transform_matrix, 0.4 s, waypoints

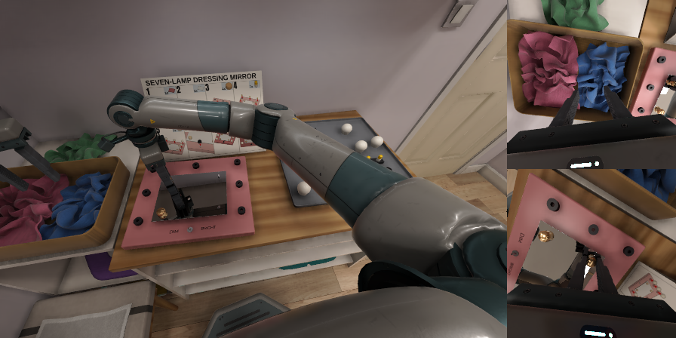R 600 119 56, 0 0 -100, 99 17 0, 23. L 611 413 156, 0 0 -100, 12 -99 0, 60. Base. Head -19 49. Camera 130 -23 568, 62 -21 -76, -33 -95 0
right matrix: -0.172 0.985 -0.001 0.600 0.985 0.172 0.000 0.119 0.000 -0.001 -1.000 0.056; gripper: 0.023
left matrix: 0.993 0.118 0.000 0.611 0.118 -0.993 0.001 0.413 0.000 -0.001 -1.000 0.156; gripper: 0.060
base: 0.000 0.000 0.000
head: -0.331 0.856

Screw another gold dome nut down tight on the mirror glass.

right matrix: 0.024 1.000 -0.002 0.600 1.000 -0.024 -0.001 0.119 -0.001 -0.002 -1.000 0.056; gripper: 0.000
left matrix: 0.993 0.118 -0.001 0.611 0.118 -0.993 0.001 0.413 0.000 -0.001 -1.000 0.155
